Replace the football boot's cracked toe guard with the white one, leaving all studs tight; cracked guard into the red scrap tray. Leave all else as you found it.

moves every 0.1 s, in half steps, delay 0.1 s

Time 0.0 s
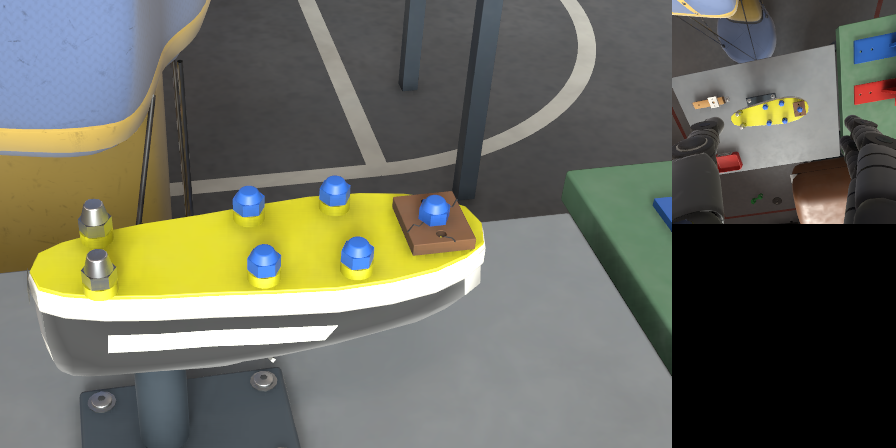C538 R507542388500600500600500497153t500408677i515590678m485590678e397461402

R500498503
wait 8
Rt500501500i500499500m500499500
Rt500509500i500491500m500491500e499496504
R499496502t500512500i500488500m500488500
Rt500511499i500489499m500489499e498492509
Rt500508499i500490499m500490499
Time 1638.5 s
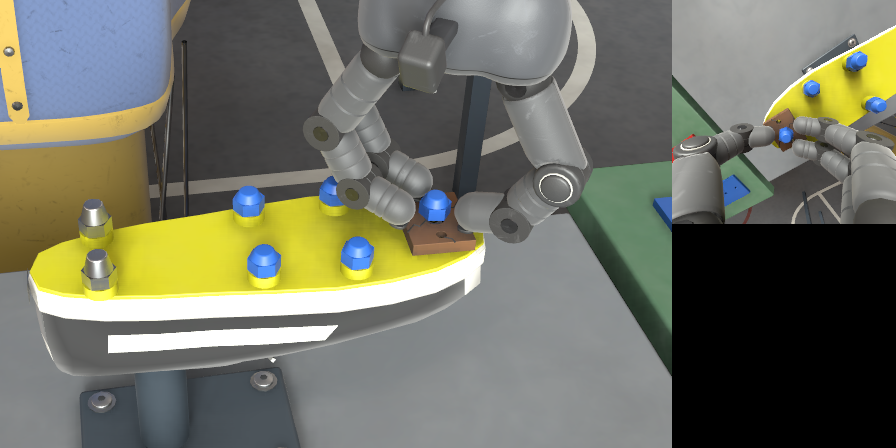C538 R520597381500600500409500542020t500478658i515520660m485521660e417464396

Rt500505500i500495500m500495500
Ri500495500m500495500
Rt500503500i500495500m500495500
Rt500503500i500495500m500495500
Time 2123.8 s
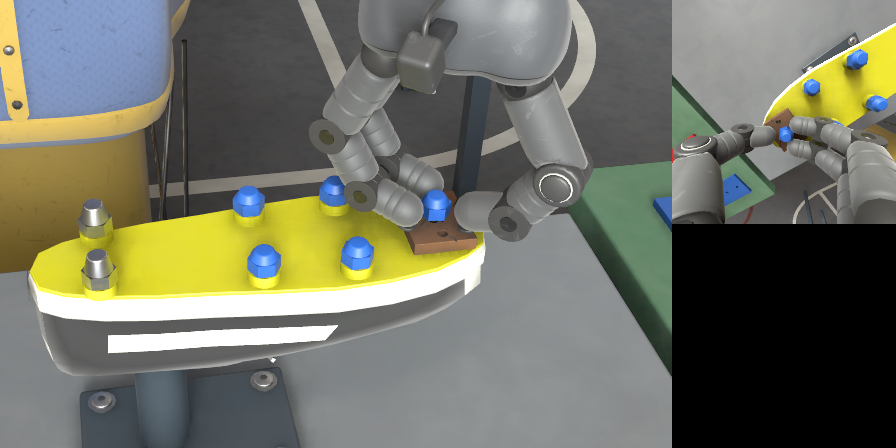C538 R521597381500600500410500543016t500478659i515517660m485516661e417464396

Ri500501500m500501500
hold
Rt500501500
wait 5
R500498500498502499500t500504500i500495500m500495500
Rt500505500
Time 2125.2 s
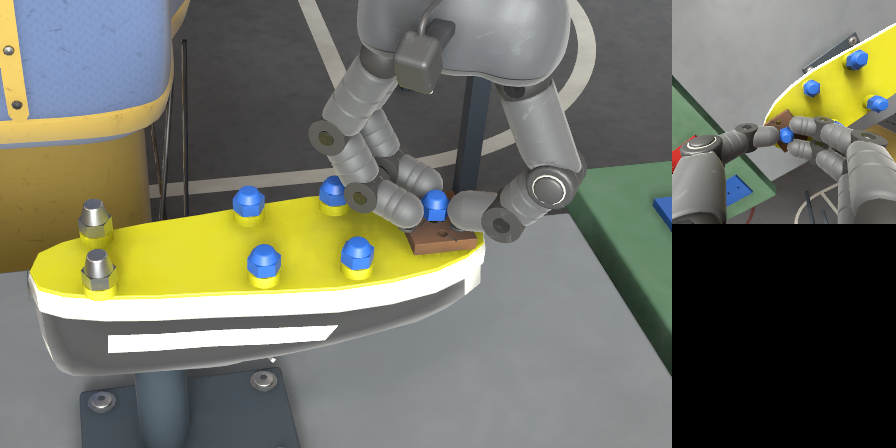C538 R521597380501600500410501544009t500483659i515515660m485515660e416463396

Rt500499500i500495500m500495500
Rt500500499i500499500m500499499
Rt500502499i500499499m500498498
Rt500504498i500498498m500497498
R500498503499498502500t500505498i500497498m500496498
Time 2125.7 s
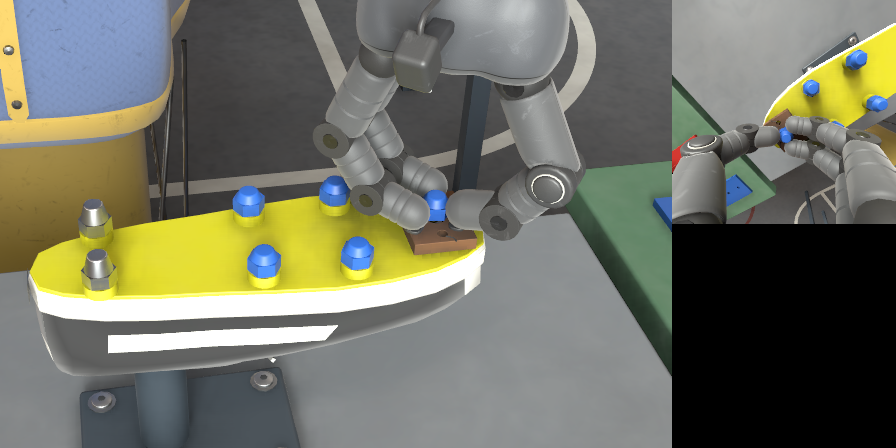C538 R521597381501600500410501544005t500485658i515511660m485512660e416463396

Rt500503498i500498498m500497498
R500498503500498500500t500501500i500499500m500499500
Rt500498500i500501500m500501500
R499498502t500497500i500503500m500503500
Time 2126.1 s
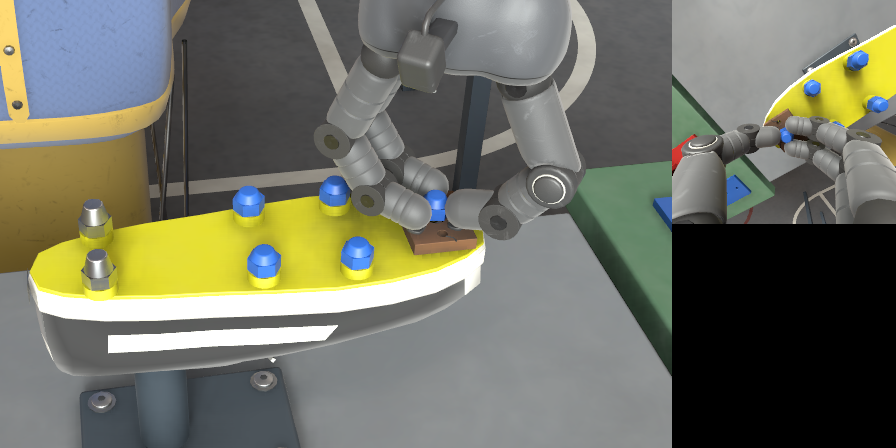C538 R521597381500600500410500543005t500484658i515511660m485512661e417463396

Rt500496500i500504500m500504500
Rt500495500i500505500m500505500
Ri500508500m500508500
Ri500506500m500506500
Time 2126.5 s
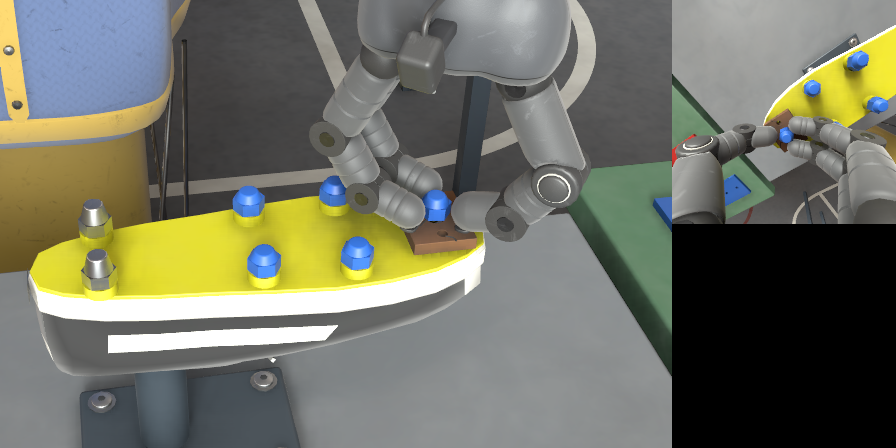C538 R521597381500600500410500543016t500479658i515517660m485517660e417463396

Rm500503500
hold
hold
R500498503500502500500
R500498503500504500500t500505500i500496500m500495500
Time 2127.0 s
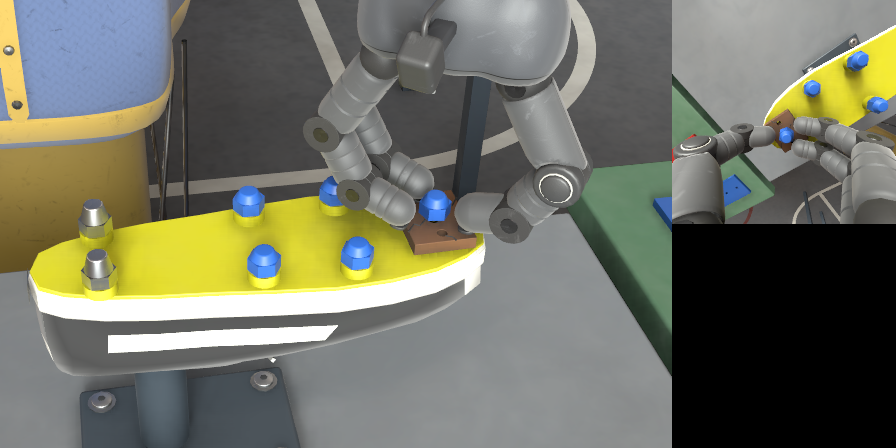C538 R521597381500600500410500543020t500478658i515521660m485521660e417463396

Rt500506500i500495500
Ri500495500m500495500
Rt500504500i500495500m500495500
Ri500495500m500495500
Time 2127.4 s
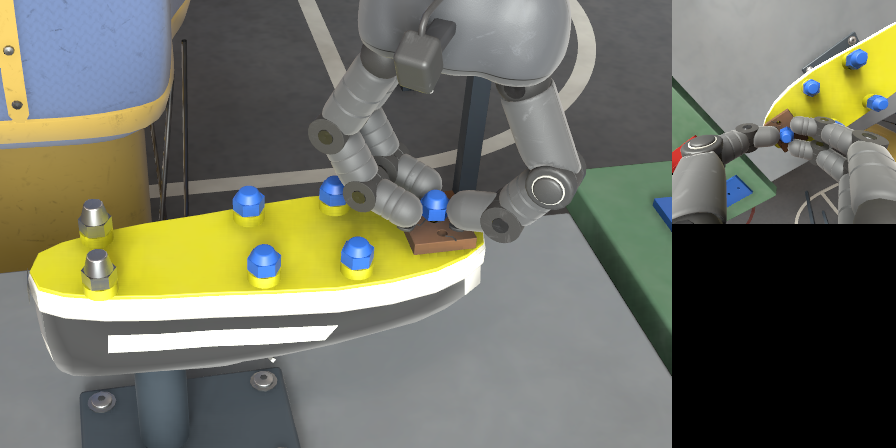C538 R521597381500600500410500544009t500484658i515515660m485515660e417464396

Rt500498500i500495500m500495500
Rt500497500i500495500m500494500
Ri500500499m500494499
Rt500503499i500499499m500499498
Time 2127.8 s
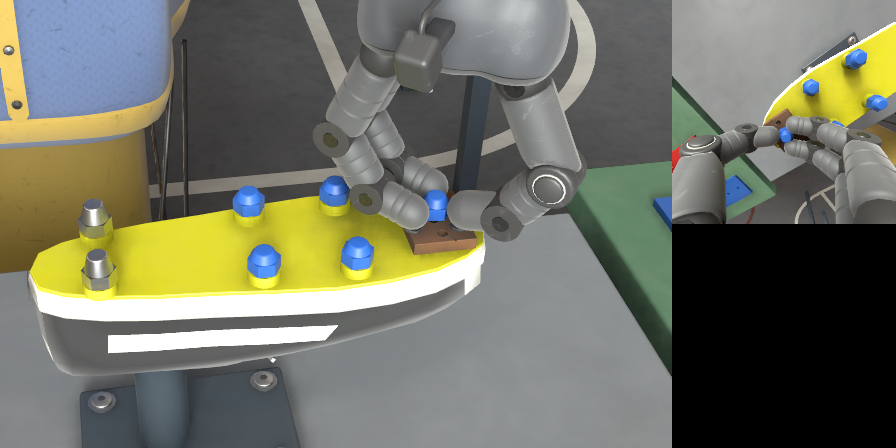C538 R520597381500600500410500544006t500482659i515511661m485511661e417464396

R502498501500498500500t500505498i500498498m500498497
Rt500506497i500497498m500497497
R500498500500498500500t500503499i500498499m500498499
Rt500501500i500499500m500499500
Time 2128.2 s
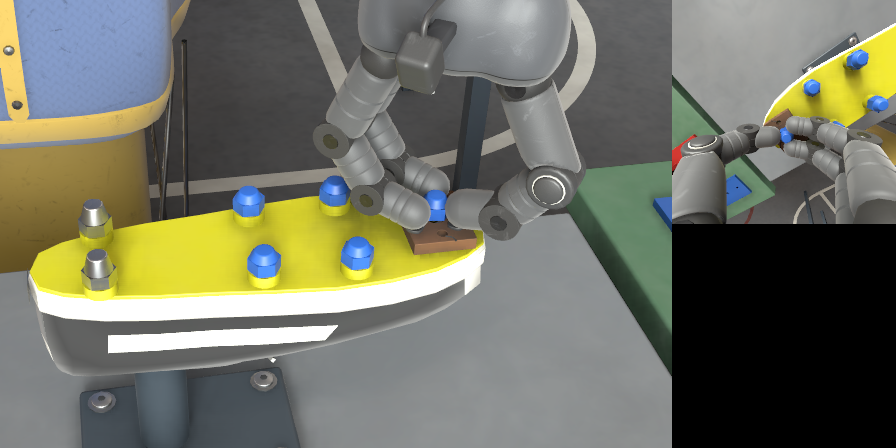C538 R521597381500600500410500543004t500485658i515511659m485511660e417464396

R499496502t500498500i500501500m500501500
Rt500496500i500503500m500502500
Rt500495500i500504500m500503500
Rt500495500i500505500m500504500
Ri500507500m500509500
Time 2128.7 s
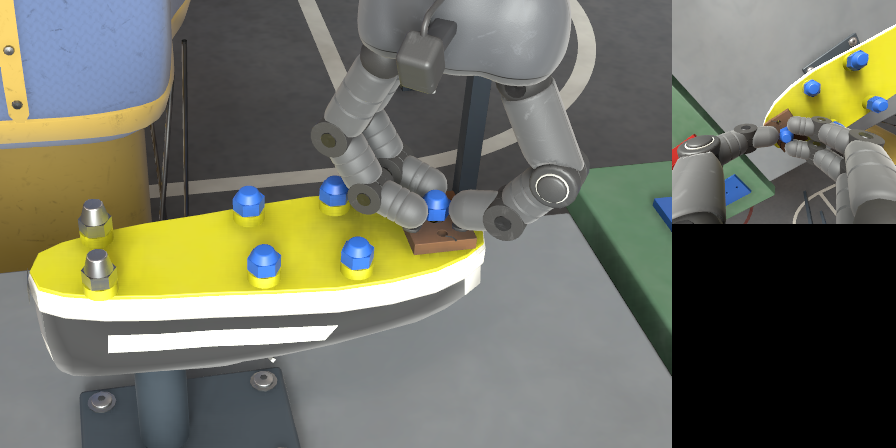C538 R521597381500600500410500543010t500481658i515514660m485513660e416463396

Rm500509499
Rm500505499
R500498503m500501500
hold
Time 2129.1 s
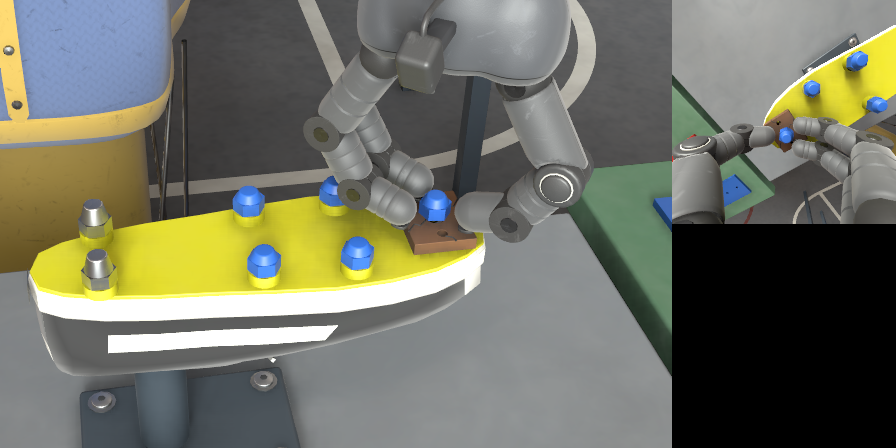C538 R521597381500600500410500543021t500478658i515520660m485521660e416463396

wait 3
R500498503500502500500t500504500i500496500m500496500
R500498503500504500500t500505500i500495500m500495500
Rm500495500
Rt500503500i500495500m500495500
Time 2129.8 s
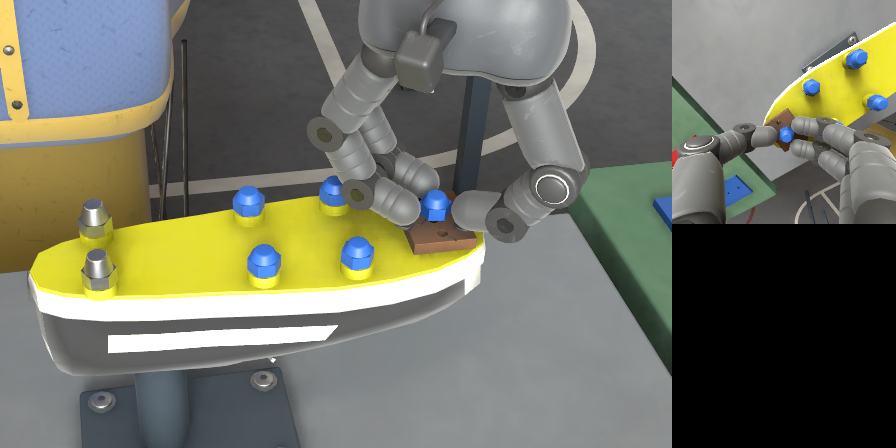C538 R521597381500600500411500545012t500482658i515516660m485517660e416464396

Rt500503500i500495500m500495500
Ri500495500m500495500
Rt500503500i500495500m500495500
Rt500499500i500501500m500495500
Ri500499500m500499500
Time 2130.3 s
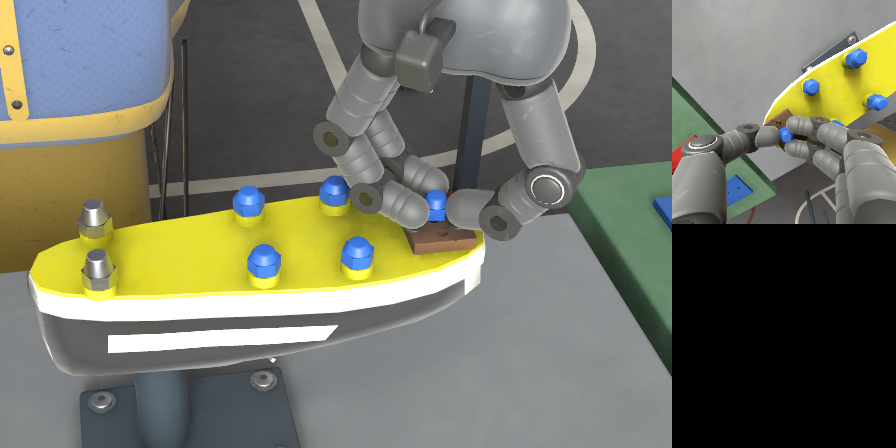C538 R521597381500600500410500545005t500484659i515512660m485511661e416464396

R500500503500498500500t500502499i500498499m500499499
R500500503500496500500t500504498i500496498m500498498
hold
Rt500500499i500500499m500501499
Rt500496500i500505500m500506500
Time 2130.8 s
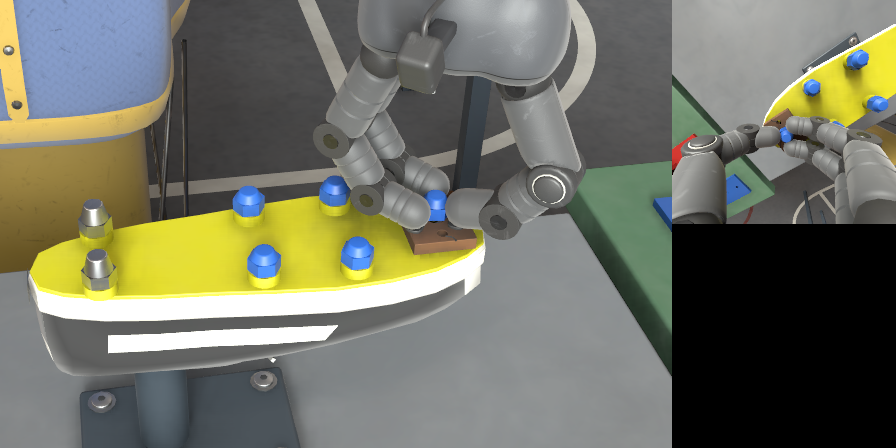C538 R521597381500600500410500543004t500485658i515511660m485511660e416464396

Rt500494501i500509500m500509500
Rt500494501i500509500m500509500
Rm500505500
Ri500502500
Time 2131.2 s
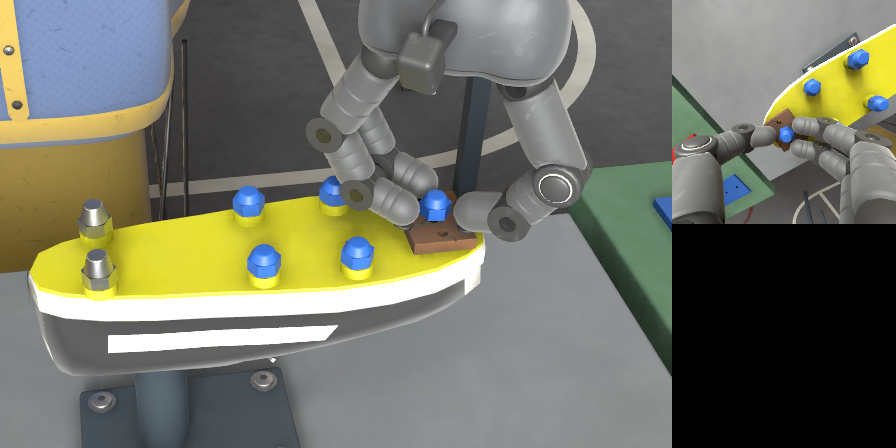C538 R521597381500600500410500543019t500479659i515520660m485520660e417464396

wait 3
R500496500
R498496499500502500500t500505500i500496500m500496500
Rt500506500m500495500
R499498502500502500500t500506500i500496500
